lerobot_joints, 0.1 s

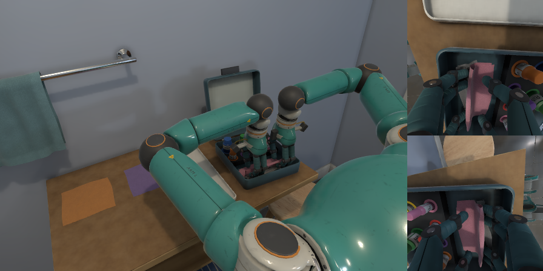R joints 121 74 -71 132 96 -90 -82, 419 -154 35, 10 -2 -100, -98 20 -10, 23, tips 0 -21 145, 12 19 147, -12 19 147. L joints 125 36 -69 107 -91 95 87, 439 -52 35, 10 -3 -99, 98 -19 11, 23, tips 0 21 145, 12 -19 147, -12 -19 147. Torso joints 268. Camera -40 427 593, 71 -45 -54, -56 -83 -5
{"right_j1.pos": 120.7, "right_j2.pos": 74.1, "right_j3.pos": -70.5, "right_j4.pos": 132.4, "right_j5.pos": 96.2, "right_j6.pos": -90.2, "right_j7.pos": -82.1, "right_grip.pos": 18, "right_thumb_x.pos": 0.0, "right_thumb_y.pos": -21.2, "right_thumb_z.pos": 145.5, "right_index_x.pos": 11.5, "right_index_y.pos": 19.4, "right_index_z.pos": 146.6, "right_middle_x.pos": -11.5, "right_middle_y.pos": 19.1, "right_middle_z.pos": 146.6, "left_j1.pos": 124.9, "left_j2.pos": 36.0, "left_j3.pos": -69.4, "left_j4.pos": 106.9, "left_j5.pos": -90.7, "left_j6.pos": 94.7, "left_j7.pos": 87.2, "left_grip.pos": 19, "left_thumb_x.pos": 0.0, "left_thumb_y.pos": 21.1, "left_thumb_z.pos": 145.4, "left_index_x.pos": 11.5, "left_index_y.pos": -19.5, "left_index_z.pos": 147.0, "left_middle_x.pos": -11.5, "left_middle_y.pos": -19.4, "left_middle_z.pos": 146.5, "t1.pos": 268.3}

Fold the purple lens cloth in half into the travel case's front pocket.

{"right_j1.pos": 121.6, "right_j2.pos": 74.1, "right_j3.pos": -69.9, "right_j4.pos": 132.6, "right_j5.pos": 97.4, "right_j6.pos": -90.8, "right_j7.pos": -81.8, "right_grip.pos": 19, "right_thumb_x.pos": 0.0, "right_thumb_y.pos": -20.9, "right_thumb_z.pos": 145.4, "right_index_x.pos": 11.5, "right_index_y.pos": 19.9, "right_index_z.pos": 146.4, "right_middle_x.pos": -11.5, "right_middle_y.pos": 19.4, "right_middle_z.pos": 146.5, "left_j1.pos": 125.6, "left_j2.pos": 36.2, "left_j3.pos": -68.8, "left_j4.pos": 107.3, "left_j5.pos": -89.8, "left_j6.pos": 95.3, "left_j7.pos": 87.7, "left_grip.pos": 19, "left_thumb_x.pos": 0.0, "left_thumb_y.pos": 21.6, "left_thumb_z.pos": 145.4, "left_index_x.pos": 11.5, "left_index_y.pos": -19.8, "left_index_z.pos": 147.0, "left_middle_x.pos": -11.5, "left_middle_y.pos": -19.4, "left_middle_z.pos": 146.7, "t1.pos": 268.4}
